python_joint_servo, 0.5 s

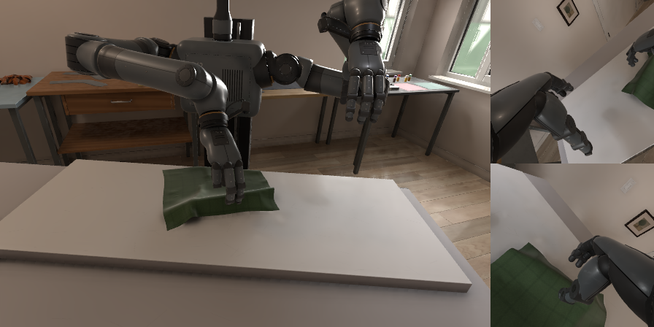R joints 92 38 -78 90 -112 61 -126, 559 104 78, 3 2 -100, 91 42 3, 56, tips 17 12 124, 27 85 125, 6 84 125, -13 40 66. L joints 12 77 27 132 81 -100 38, 458 353 253, 0 0 -100, -100 0 0, 96, tips 17 13 122, 29 -106 123, 6 -107 125, -18 -107 121. Torso joints 615. Camera 1077 179 434, -87 -7 -48, -10 99 4
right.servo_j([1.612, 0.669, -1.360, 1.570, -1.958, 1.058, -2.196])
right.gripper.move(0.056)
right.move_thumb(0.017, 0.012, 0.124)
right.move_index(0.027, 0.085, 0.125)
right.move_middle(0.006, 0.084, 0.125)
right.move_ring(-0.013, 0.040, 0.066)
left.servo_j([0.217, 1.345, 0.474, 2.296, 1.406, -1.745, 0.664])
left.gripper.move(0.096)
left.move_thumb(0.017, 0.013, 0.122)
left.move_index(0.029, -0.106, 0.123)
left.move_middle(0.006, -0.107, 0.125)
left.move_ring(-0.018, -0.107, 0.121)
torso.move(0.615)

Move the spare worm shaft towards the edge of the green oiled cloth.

right.servo_j([1.609, 0.667, -1.361, 1.565, -1.974, 1.045, -2.190])
right.gripper.move(0.052)
right.move_thumb(0.017, 0.012, 0.123)
right.move_index(0.027, 0.081, 0.124)
right.move_middle(0.006, 0.081, 0.124)
right.move_ring(-0.013, 0.040, 0.067)
